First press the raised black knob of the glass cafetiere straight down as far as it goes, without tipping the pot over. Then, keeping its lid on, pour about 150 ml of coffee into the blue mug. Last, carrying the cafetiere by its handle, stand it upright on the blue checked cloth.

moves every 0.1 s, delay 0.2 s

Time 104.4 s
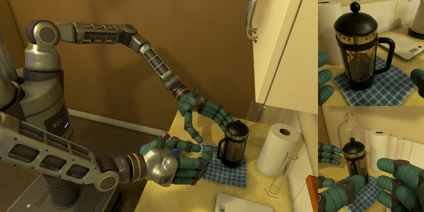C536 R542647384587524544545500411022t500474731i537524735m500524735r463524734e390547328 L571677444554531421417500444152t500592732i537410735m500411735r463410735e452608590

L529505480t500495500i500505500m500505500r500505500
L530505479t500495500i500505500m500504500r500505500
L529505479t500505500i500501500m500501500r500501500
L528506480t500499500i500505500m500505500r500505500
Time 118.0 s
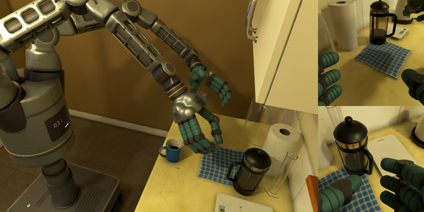C536 R561657408558562448432502427036t500467732i537531735m500531735r463531734e423536480 L578667493528537411405500470121t500576732i537427735m500427735r463427735e460572582

R505504503488508490500
R505505503488507490500
R503505502489505491500e502553515
R502505501490504492500e503544507
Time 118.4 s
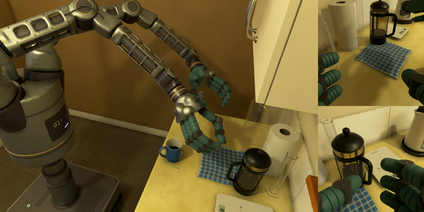C536 R563658410557546432423502436036t500467732i537531735m500531735r463531734e422555494 L578667493528537412405500470121t500576732i537427735m500427735r463427735e460572582

R502503499492503493500e505540503
R501503500494502495500
hold
hold
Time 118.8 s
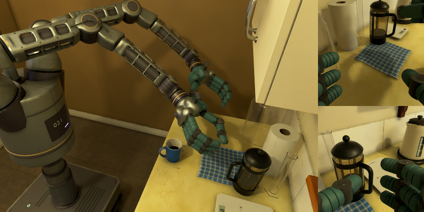C536 R565659410556532424419503441036t500467732i537531735m500531735r463531734e423571498 L578667492528537412405500470121t500576732i537427735m500427735r463427735e460572582

hold
hold
hold
hold
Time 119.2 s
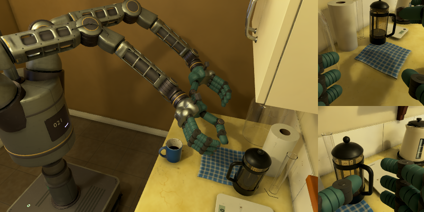C536 R565660410557530423419502441036t500467732i537531735m500531735r463531734e422575499 L578667493528537411405500470121t500576732i537427735m500427735r463427735e460572582

R499499498 L499498498
hold
hold
R498498499
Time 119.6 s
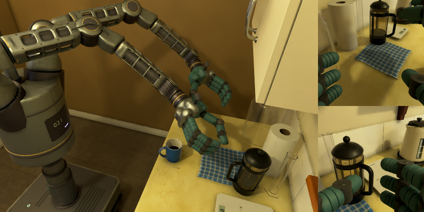C536 R565660410557530423419502441036t500467732i537531735m500531735r463531734e422575499 L578667492528537411405500470121t500576732i537427735m500427735r463427735e460572582

hold
R498499499t500502500i500498500m500497500r500499500 L498497500
R499502498t500504500i500495500m500495500r500496500 L498496502
R501507496 L497494505
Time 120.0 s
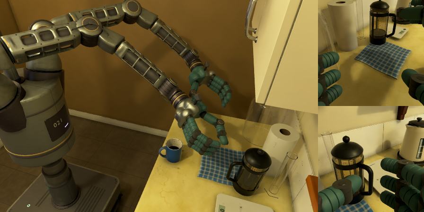C536 R565660410557530423419502441036t500467732i537531735m500531735r463531734e422576499 L578667492528537411405500470121t500576732i537427735m500427735r463427735e460572582

R503515493t500503500r500496500e511512486 L496490512
R505522490t500503499i500498499m500498499r500499500e514515481 L495487519
R507526488501499499500t500501500i500499500m500499500 L495484527
R508527487501498499500t500502500i500498500m500498500 L494482531
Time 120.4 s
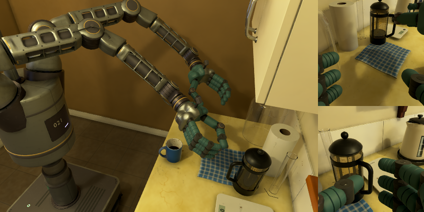C536 R566665408556530423419502442027t500471731i537526735m500526735r463527734e424578497 L577665496528537412405500470121t500576732i537427735m500427735r463427735e459571583

R508526488t500505498i500497499m500497499r500498499 L494480532
R508522488t500500501i500501500m500501500r500499500 L493479532
R509516486 L493480532
R509511485i500502501 L493480531
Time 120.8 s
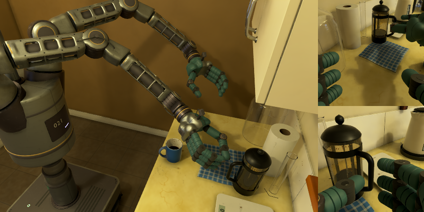C536 R570676403557530423419503441022t500474731i537524734m500524734r463526734e429586490 L576658509529537412405500469121t500576732i537427735m500427735r463427735e455566588

R509507485 L494483528
R508504486 L495485523
R507503489 L496488516
R505501491 L497492511500501500500
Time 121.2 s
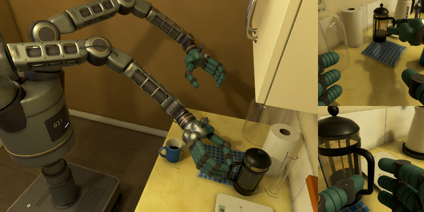C536 R575682397557530423419503441026t500472732i537526735m500526734r463526734e433592483 L573651521528537412405500469121t500576732i537427735m500427735r463427735e451562592

R503500494 L497496504
hold
hold
hold
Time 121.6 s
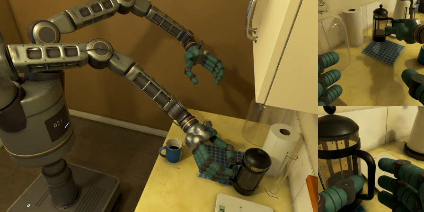C536 R577683394557530424420503441026t500472732i537526735m500526734r463526734e436594479 L573649525528538412405500470121t500576732i537427735m500427735r463427735e450561593

hold
hold
R498498499t500506500i500494500m500495500r500496501
hold
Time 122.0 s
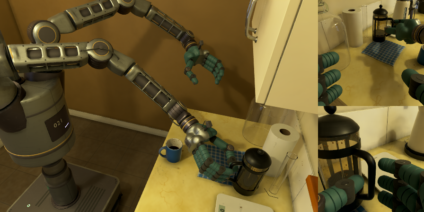C536 R577683394558530424420503440026t500472732i537526735m500526734r463526734e435594479 L573649525528537411405500470121t500576732i537427735m500427735r463427735e450562593

Rt500506500i500494500m500495500r500496500
Rt500506500i500494500m500495500r500494500 L498497500
Rt500506500i500494500m500495500r500494500
Rt500502500i500494500m500495500r500495500
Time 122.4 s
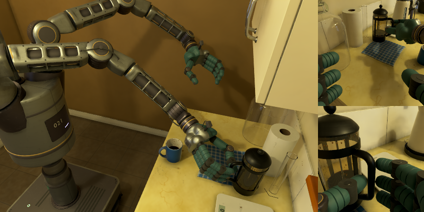C536 R577683394558530424420503440015t500477732i537520735m500521734r463522735e435594479 L573649525528537411404500470121t500576732i537427735m500427735r463427735e450562593

Ri500494500m500500499r500494500
Rt500503499i500498499m500498499r500499499
R499498499t500510496i500497498m500496498r500497498
Rt500516493i500494496m500492497r500494497
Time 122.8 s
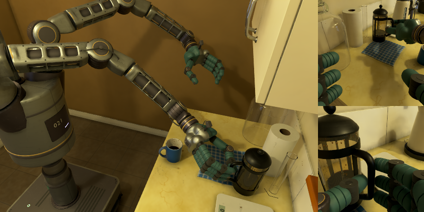C536 R577683394558530424420503440012t500479733i537515736m500519735r463517735e435594480 L573649525528537411405500470121t500576732i537427735m500427735r463427735e450561593

Rt500521491i500490496m500489496r500490496
hold
Rt500519492
hold
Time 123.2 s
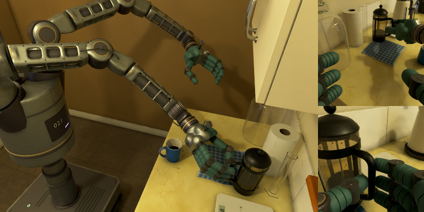C536 R577683394558530424420503440009t500481732i537515734m500519734r463517734e435594479 L573649525528537411405500470121t500576732i537427735m500427735r463427735e450562593

hold
hold
hold
hold
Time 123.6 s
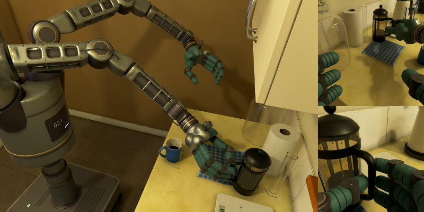C536 R577683394558530424420503440009t500481732i537514735m500519734r463517734e436594479 L573649525528537411405500470121t500576732i537427735m500427735r463427735e450561593

hold
hold
R497497500
Re500505498
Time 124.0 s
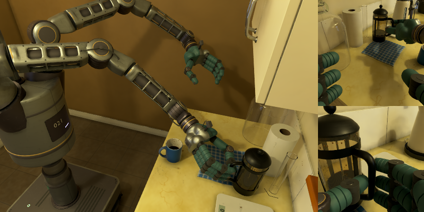C536 R577683394558530424420503440009t500481732i537514735m500519734r463517734e436594479 L573649525528537411405500470121t500576732i537427735m500427735r463427735e450561593

hold
hold
hold
R498495499
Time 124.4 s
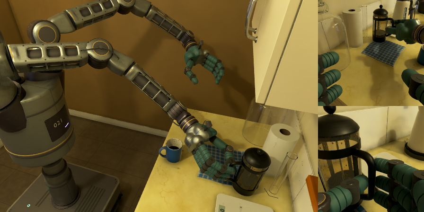C536 R577683395558530424420503440009t500481732i537514734m500519734r463517734e435594480 L573649525528537411404500470121t500576732i537427735m500427735r463427735e450561593

R498494499499500499500
R498491500498500498500
R498489500498500498500
R498486501497500497500
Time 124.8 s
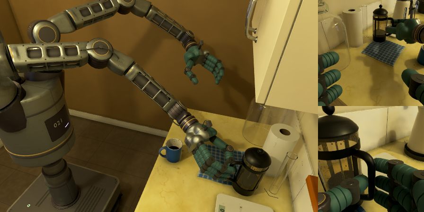C536 R577682394558530424420503440009t500481732i537514734m500518734r463517734e435594480 L573649525528537411405500470121t500576732i537427735m500427735r463427735e450561593

R498484500497500497500
R498486501497500497500i500495497r500487495e500503498
R498486500497500496500e502503496
R498488500e501506498
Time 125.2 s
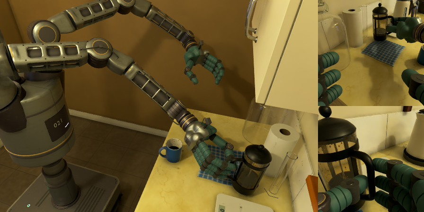C536 R577678395558526423420502440009t500481732i537512734m500518734r463519735e434594482 L573649525528537411404500470121t500576732i537427735m500427735r463427735e450561593

R497491499498500497500e500508499 L498498499
R498493500499500497500e501507497
Re501507496
hold
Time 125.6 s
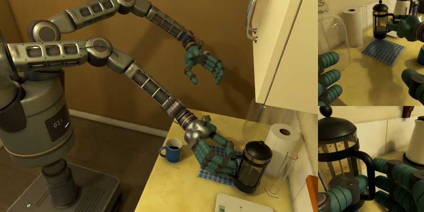C536 R576675395559523422420501440009t500481732i537513734m500518734r463519734e434593482 L573649525528537411404500470121t500576732i537427735m500427735r463427735e450561593

hold
R498497501500500497500
R497497503
R497496505500501497500
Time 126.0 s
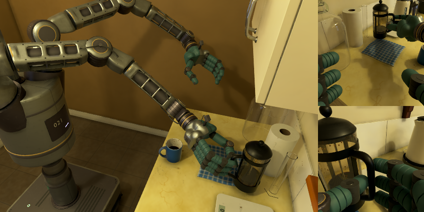C536 R576675395559523422420502440009t500481732i537513734m500518734r463519734e434593482 L573649525528537411405500470121t500576732i537427735m500427735r463427735e450561593

R497496506
R497496508
R496497510500501497500
R495496514500502497500
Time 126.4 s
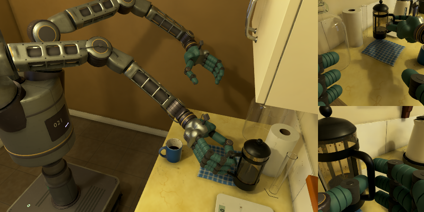C536 R576675397558522422419503441009t500481732i537513734m500518734r463519734e434593483 L573649525528537411405500470121t500576732i537427735m500427735r463427735e450561593

R494496517
R495496519501502498500
R494496519501503497500
R494497519501503497500e500508498
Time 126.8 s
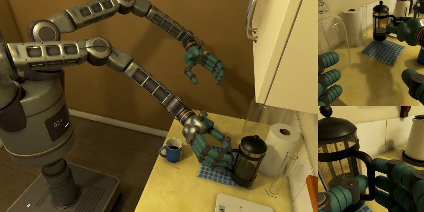C536 R574675404557522421418503442009t500481732i537513734m500518734r463519734e433593484 L573649525528537411404500470121t500576732i537427735m500427735r463427735e450561593

R494498519501502497500e500511500
R495497519500502498500e499511499
R494496520500502497500e499511499
R494497520501503497500
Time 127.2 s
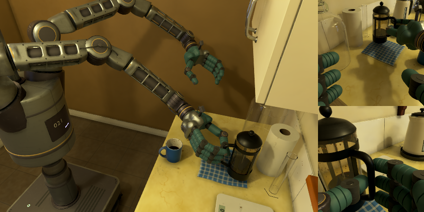C536 R572676412554523419416505446009t500481732i537513734m500518734r463519734e432593486 L573649525528537411405500470121t500576732i537427735m500427735r463427735e450561593

R494497520
R495497519500502498500
R494497519500502497500
R495496519501502497500
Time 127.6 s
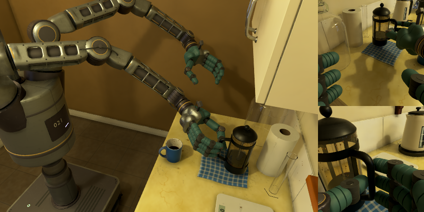C536 R570676420551523417415506448009t500481732i537513734m500518734r463519734e432594486 L573649525528538411405500470121t500576732i537427735m500427735r463427735e450561593

R495497517501502497500
R495498514
R495502510500501498500
R496503506
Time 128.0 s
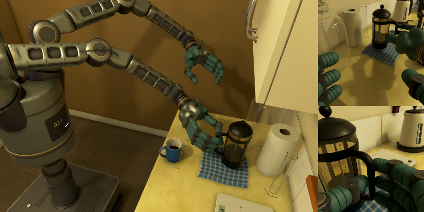C536 R569676428549524416413507451009t500481732i537513734m500518734r463519734e431596487 L573649525528537411405500470121t500576732i537427735m500427735r463427735e450561593

R498503503
R498501500500500497500
R498499499
R498498499
